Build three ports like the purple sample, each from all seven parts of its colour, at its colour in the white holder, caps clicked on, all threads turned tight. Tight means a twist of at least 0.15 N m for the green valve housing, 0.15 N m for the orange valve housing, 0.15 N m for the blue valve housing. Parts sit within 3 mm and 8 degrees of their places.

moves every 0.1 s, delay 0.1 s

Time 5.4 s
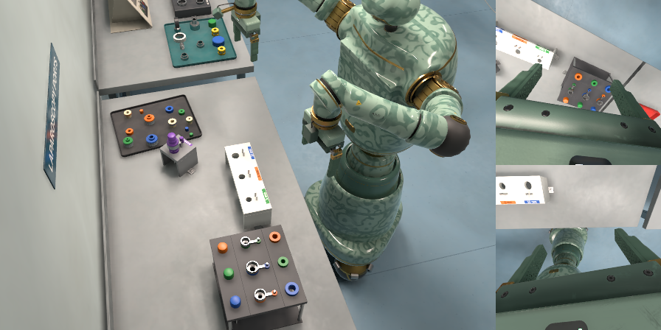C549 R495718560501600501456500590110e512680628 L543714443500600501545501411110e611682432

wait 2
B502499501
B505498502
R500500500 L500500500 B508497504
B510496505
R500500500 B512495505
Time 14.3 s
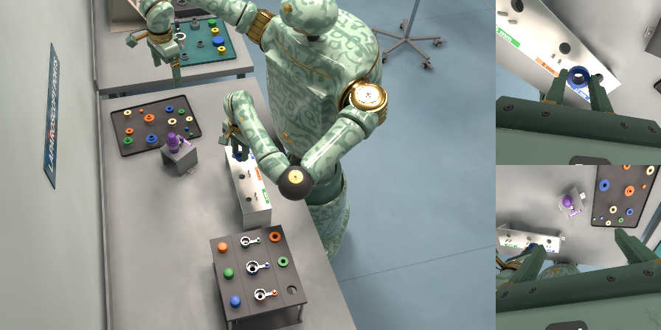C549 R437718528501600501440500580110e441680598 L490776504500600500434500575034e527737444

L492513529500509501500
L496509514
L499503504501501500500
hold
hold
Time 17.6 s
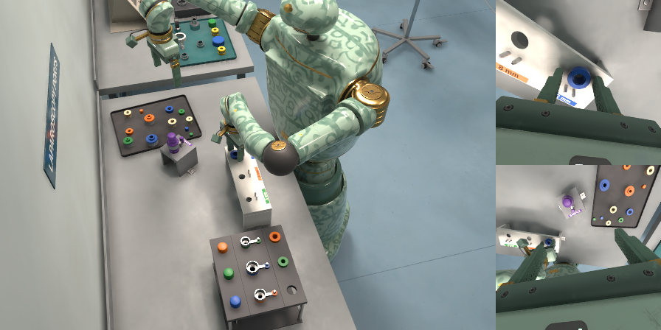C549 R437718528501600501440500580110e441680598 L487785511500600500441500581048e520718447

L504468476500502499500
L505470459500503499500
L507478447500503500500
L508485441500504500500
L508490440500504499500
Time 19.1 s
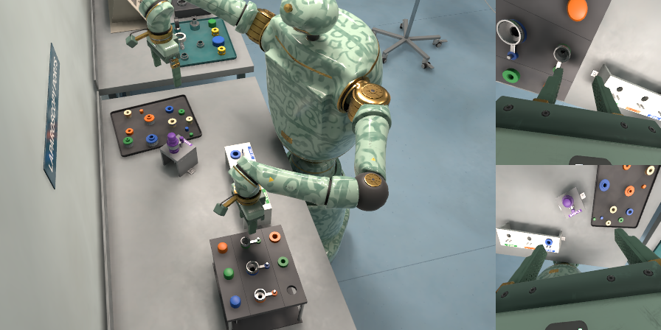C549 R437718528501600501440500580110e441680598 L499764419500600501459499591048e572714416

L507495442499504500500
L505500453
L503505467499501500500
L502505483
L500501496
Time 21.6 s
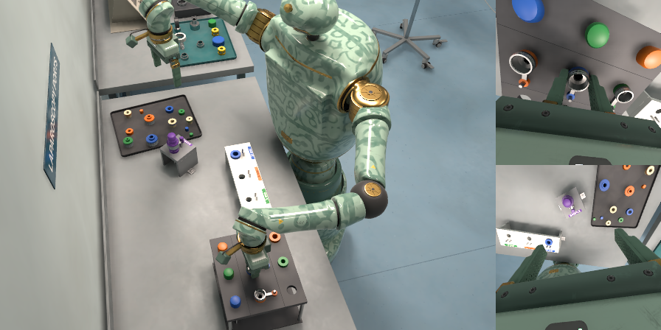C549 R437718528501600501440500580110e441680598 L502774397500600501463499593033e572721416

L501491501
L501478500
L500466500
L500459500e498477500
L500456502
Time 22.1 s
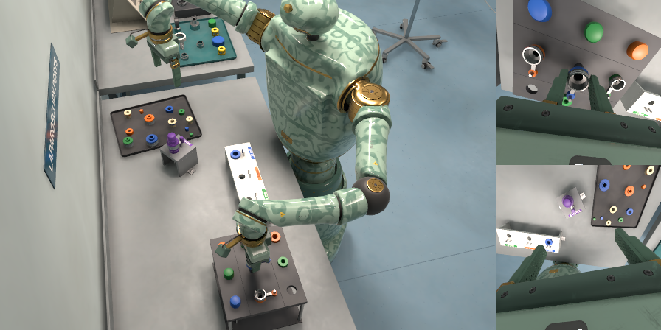C549 R437718528501600501440500580110e441680598 L502761397500600501463499593033e572714416

L500456506
L499464519
L496475538
L494488552
L493498559
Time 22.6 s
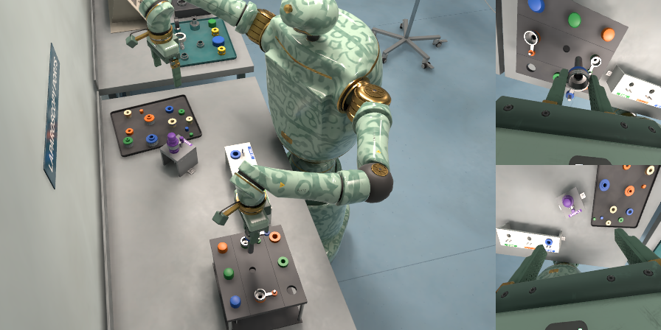C549 R437718528501600501440500580110e441680598 L500745412500600500463500593033e571704417

L493505562501500500500
L494508562
L494508562
L494508562
L493509562e472493510
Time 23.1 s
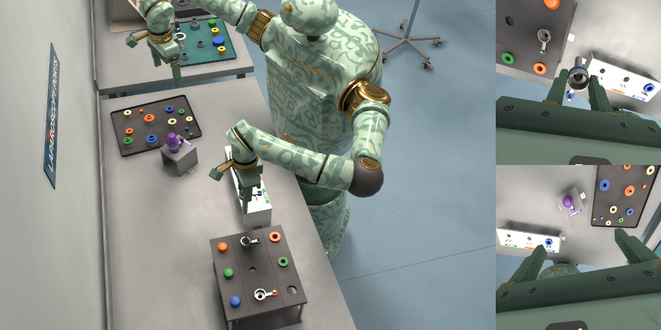C549 R437718528501600501440500580110e441680598 L495748446500600500463500593033e563702419

L493509562e469490513
L493508562e465494516
L494508562e463495519
L494509562
L493509562
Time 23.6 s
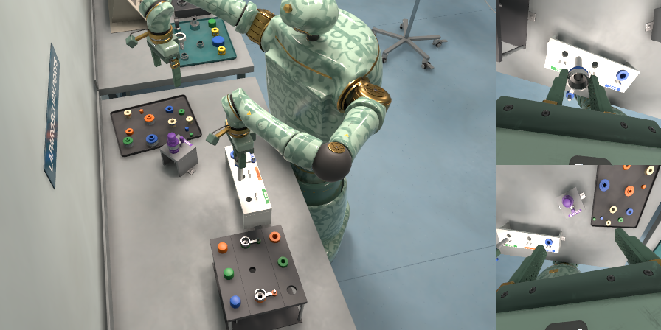C549 R437718528501600501440500580110e441680598 L491753479500600500463500593033e543697429

L493508561
L493509561
L494511554
L496514540501501500500
L497512525
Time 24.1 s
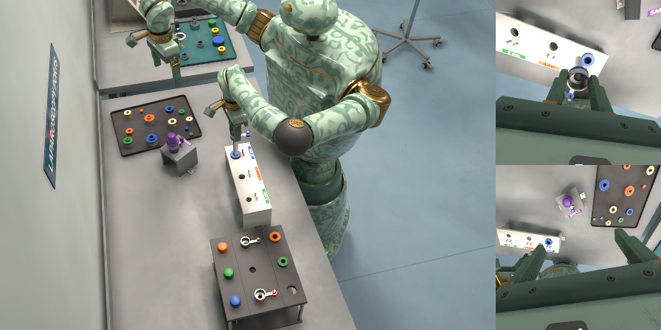C549 R437718528501600501440500580110e441680598 L487759508501600500464500593033e524697446

L499505511
hold
hold
hold
L500507501501498499490
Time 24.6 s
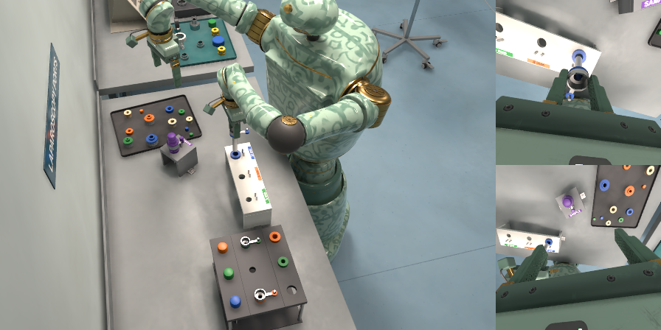C549 R437718528501600501440500580110e441680598 L487760511501600501464499593033e522698447

L500514501501496498490
L500510501501497498490
hold
hold
hold
hold
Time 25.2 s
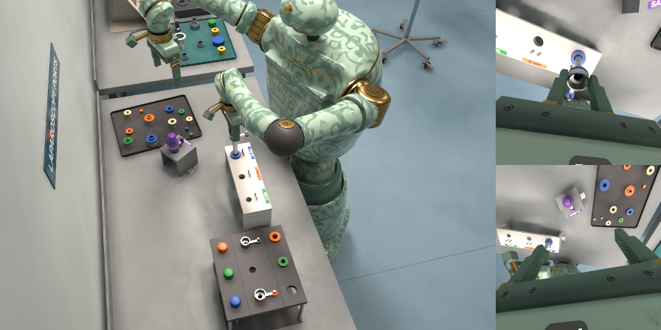C549 R437718528501600501440500580110e441680598 L487764511503600502460499592033e521701447

hold
L500501500
L501503500
L501504500
L500505500
L500507500
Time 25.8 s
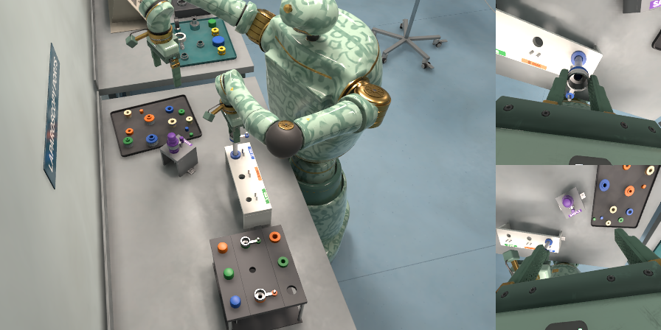C549 R437718528501600501440500580110e441680598 L487766511503600502460499592033e521703447

L501510500
L501511500
L501510501
L501506501
hold
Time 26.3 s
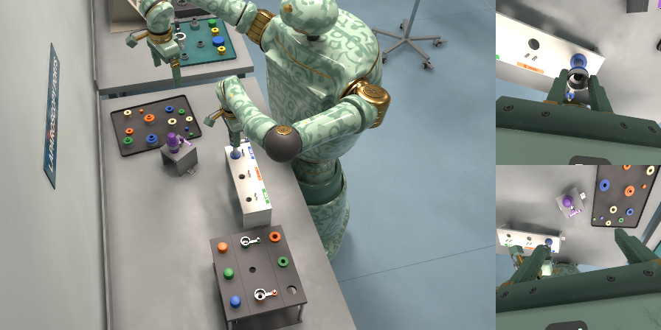C549 R437718528501600501440500580110e441680598 L487772511503600502460499592033e521706447

hold
hold
L500501500
L499504499
L500507500
L501510500
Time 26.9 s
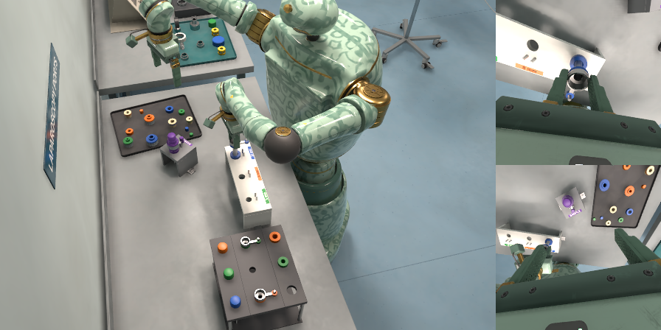C549 R437718528501600501440500580110e441680598 L487774511503600502460499592033e520708447

L501511500
L500510500
hold
L501501501
hold
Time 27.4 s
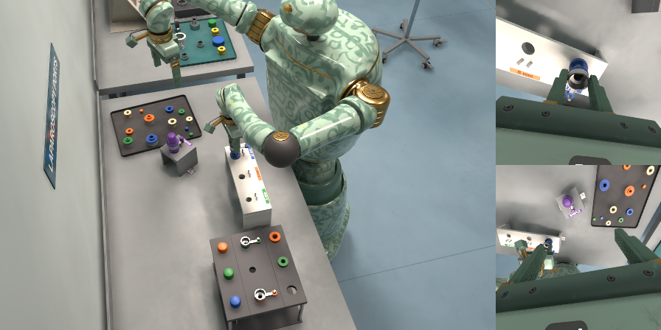C549 R437718528501600501440500580110e441680598 L487778511503600502460499592033e520711447

hold
L500505500
L500511500
L501514500
L501513500
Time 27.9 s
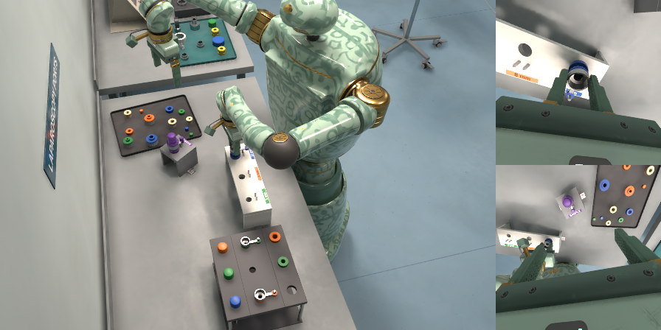C549 R437718528501600501440500580110e441680598 L487783511503600502460499592033e520714447

L501507500
hold
L500500500
hold
L500500500500500500513
hold
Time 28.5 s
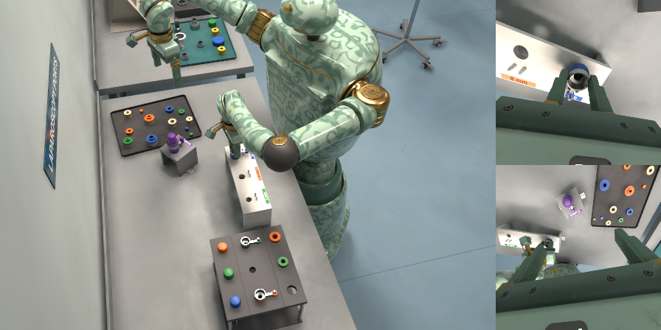C549 R437718528501600501440500580110e441680598 L487784511503600502460499592046e520716447

hold
hold
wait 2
L501486500
L502473497
L507471482500499500500
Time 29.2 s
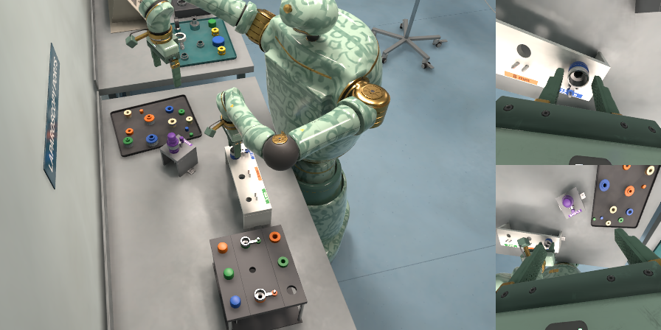C549 R437718528501600501440500580110e441680598 L487779510503600502460499592046e520711447

L512474466
L516482454500499500500
L519489447
L519493445499499501500
L519495444
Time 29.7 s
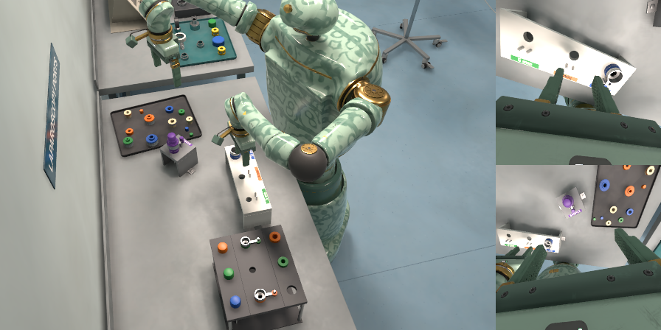C549 R437718528501600501440500580110e441680598 L495770485501600502458499591046e541706428

L520495445
L520495445500499500500
L519495444
L519496444499499500500
L519496444
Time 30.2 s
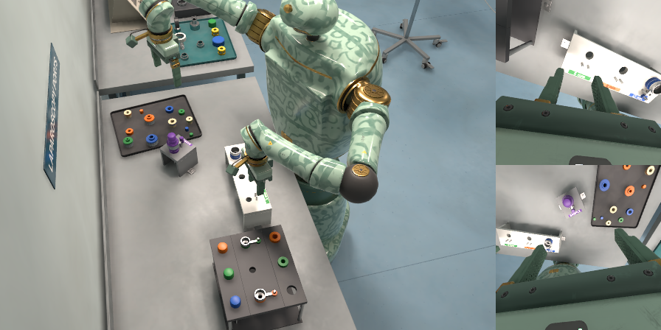C549 R437718528501600501440500580110e441680598 L506767455500600502457498590046e569708417

L519495444499499500500
L519496444
L518498446499499500500
L515503457
L511506471
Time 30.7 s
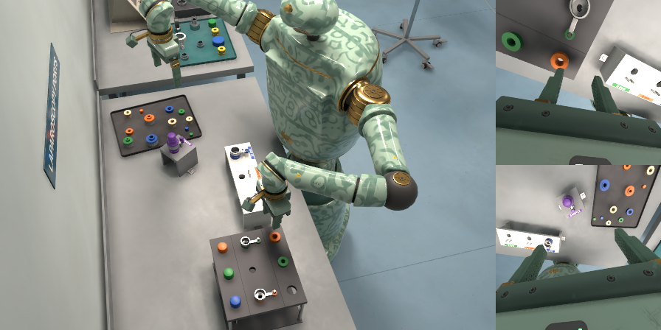C549 R437718528501600501440500580110e441680598 L516766426499600501455498590046e589712415

L505505485
hold
L500500500
hold
L501501500
L500507499
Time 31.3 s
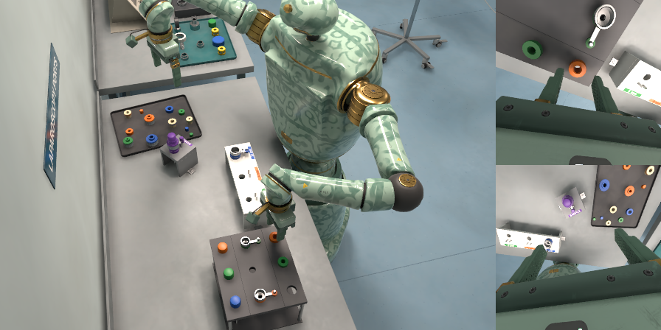C549 R437718528501600501440500580110e441680598 L518767422499600501455499590046e591713415

L500515498
L500518499
L500516500
L500509501
hold
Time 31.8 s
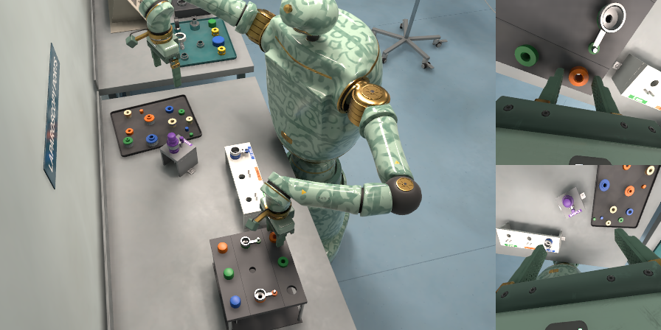C549 R437718528501600501440500580110e441680598 L517775421500600501455499590046e590716415

hold
hold
L501499500500500500482
hold
hold
L500500500
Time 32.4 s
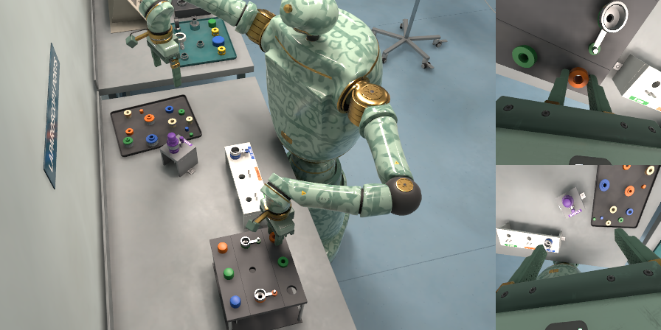C549 R437718528501600501440500580110e441680598 L518775422500600501455499590030e590716415

L500493500
L500481501
L497475509
L492476524500502500500e488484500
L487483538500503500500
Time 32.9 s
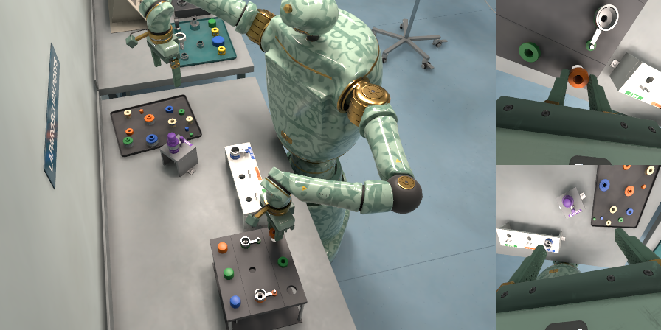C549 R437718528501600501440500580110e441680598 L516767424499600501456499590030e588711415

L484492547500503500500
L483499551500504500500
L482503552501504500500
L482504553501504500500
L482504553500504500500
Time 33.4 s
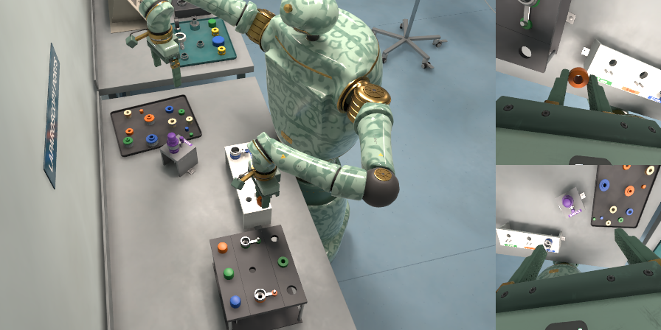C549 R437718528501600501440500580110e441680598 L506765451500600501462499593030e568708417

L482506553500504500500
L482509552501504500500
L482514550501503500500
L484521547500503500500
L487526537500503501500
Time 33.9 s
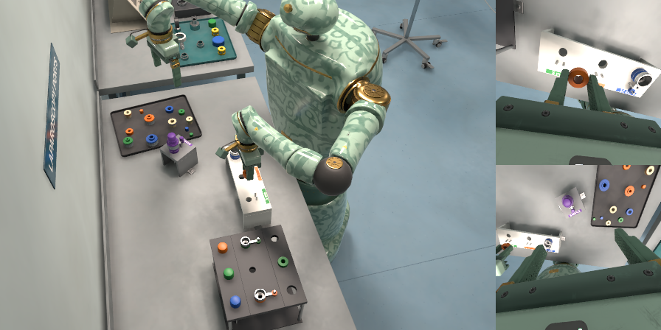C549 R437718528501600501440500580110e441680598 L496771480501600500469500595030e542710427

L493527521501502501500
L497520509
hold
L500501500
hold
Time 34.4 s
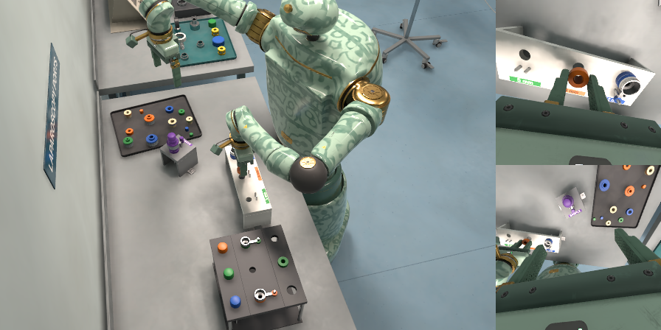C549 R437718528501600501440500580110e441680598 L493781488500600501471499596030e537716430

L501500500
L501504500
L500512500
L500516500
L500516500
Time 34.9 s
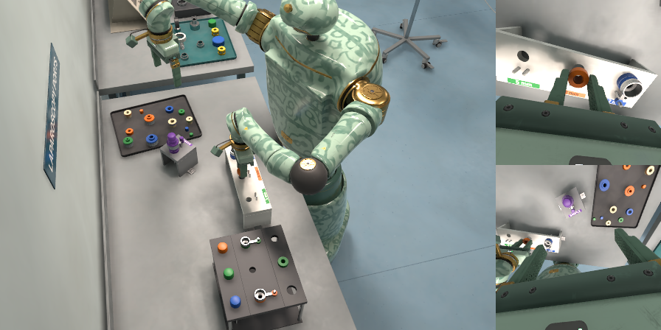C549 R437718528501600501440500580110e441680598 L493784488500600501471499596030e537719431

L500511500
L500504500
hold
hold
L501500500500500500514
hold
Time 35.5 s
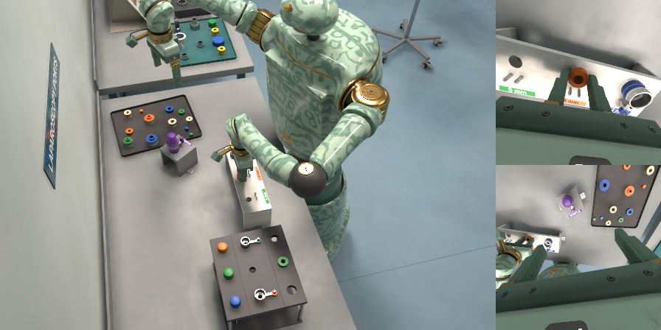C549 R437718528501600501440500580110e441680598 L493788488500600501471499596030e537721431

hold
hold
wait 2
L501485499
L501471494500499500500
L502466477500497500500
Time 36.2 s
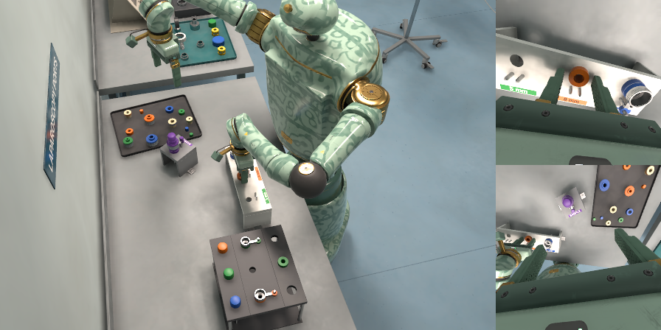C549 R437718528501600501440500580110e441680598 L493784487500600501471499596044e538717430

L505469459500496500500
L507476448500496500500
L507484442500495500500
L507488441500494500500
L507490441499494500500
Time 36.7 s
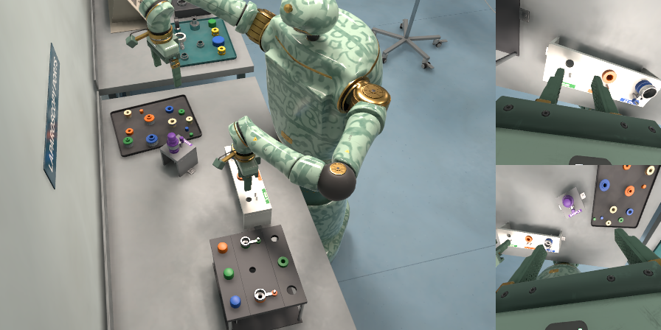C549 R437718528501600501440500580110e441680598 L496771462499600502463498593044e559711419

L507491440499495499500
L507492439499495499500
L507492440499494500500
L507492441499494500500
L507491440499494500500
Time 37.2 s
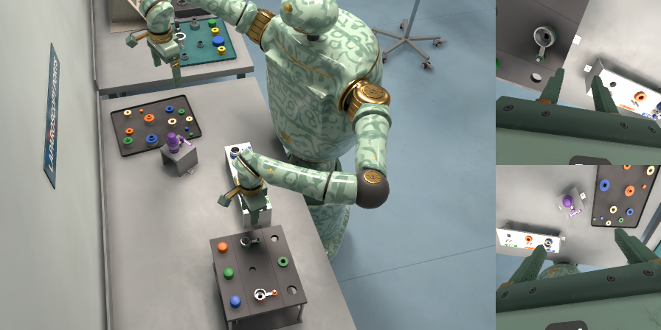C549 R437718528501600501440500580110e441680598 L501766428500600501453499588044e574711416

L506491440499494500500
L506491439499494500500e503497500
L506492440499495500500e498497501
L506493440498495500500
L506497443498496500500
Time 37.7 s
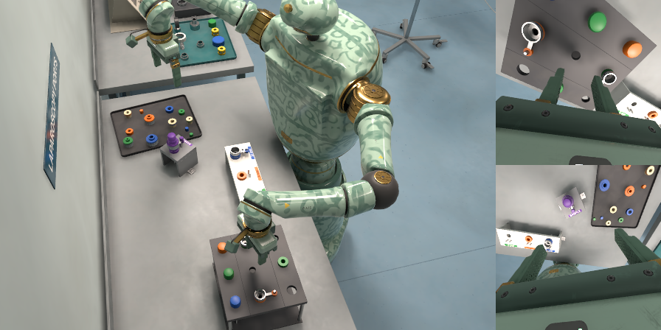C549 R437718528501600501440500580110e441680598 L505761394499600501444498583044e574711416

L505506457499497500500
L502513473499498500500
L500510487
hold
hold
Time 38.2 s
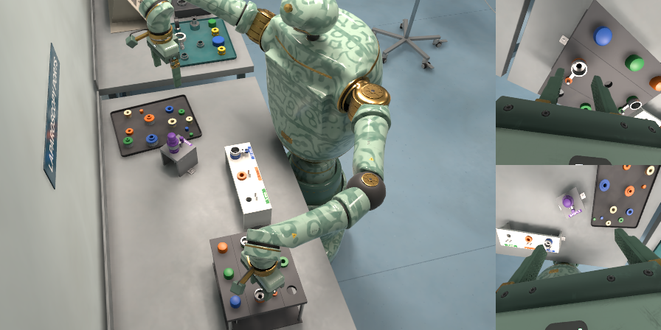C549 R437718528501600501440500580110e441680598 L507764378499600501441499580044e569713416

L500500501
hold
hold
L500500501
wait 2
L500509501
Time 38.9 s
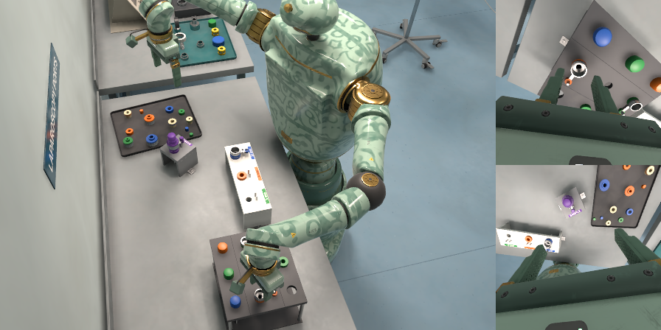C549 R437718528501600501440500580110e441680598 L507765378499600500441499580044e569713416

L499519501
L500522501
L500519501
L500510500
hold
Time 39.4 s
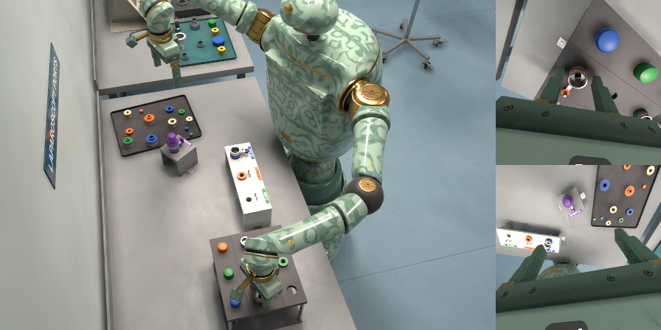C549 R437718528501600501440500580110e441680598 L507774378499600500441499580044e569718417

L500500501
hold
L501499500500500500483
hold
hold
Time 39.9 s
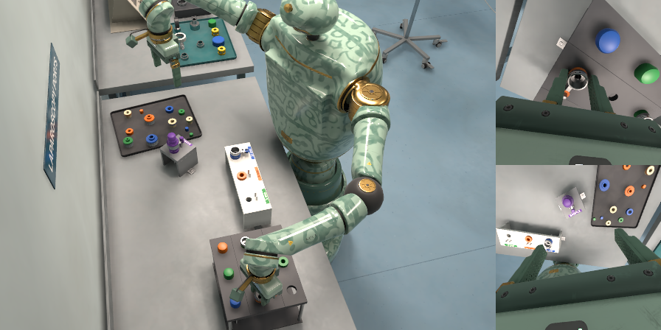C549 R437718528501600501440500580110e441680598 L507775378499600500441499580029e569718416

hold
L500497501
L500485501
L500472500
L501462500e499480500
L501457501
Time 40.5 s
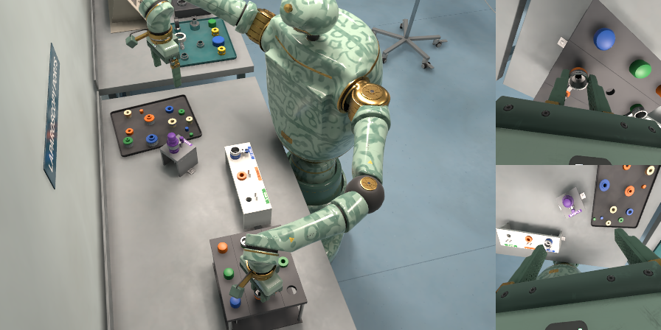C549 R437718528501600501440500580110e441680598 L507766378499600500441499580029e569713416

L500456503
L499458508
L497466525
L496476543
L495488554
